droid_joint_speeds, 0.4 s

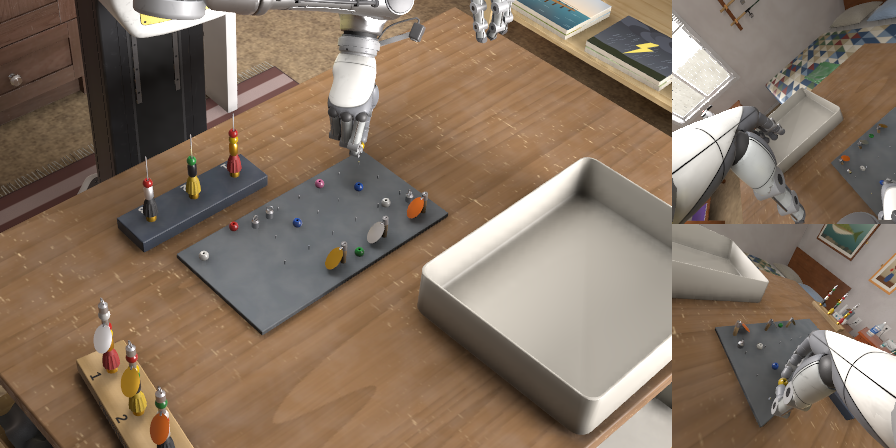R joints 109 24 -92 86 -100 97 -49, 596 38 53, 7 3 -100, 66 -76 3, 2, tips 18 37 122, 19 64 123, 7 47 76, -10 44 66. L joints 99 54 -55 100 77 -98 65, 678 137 323, 0 0 -100, -100 0 0, 104, tips 9 10 133, 25 -112 135, 6 -113 135, -11 -113 131. Torso joints 571. Camera 1686 -809 1203, -58 43 -69, 56 83 5

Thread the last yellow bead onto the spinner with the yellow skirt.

[0.15, 0.62, 0.13, 0.59, -0.05, -0.21, -0.58, 1.00, 0.000, 0.000, 0.000, 0.000, 0.000, 0.000, 0.000, 0.003, -0.003, 0.000, 0.000, 0.000, 0.00, 0.00, 0.00, 0.00, 0.00, 0.00, 0.00, 0.00, 0.000, 0.000, 0.000, 0.000, 0.000, 0.000, 0.000, 0.000, 0.000, 0.000, 0.000, 0.000, 0.000]
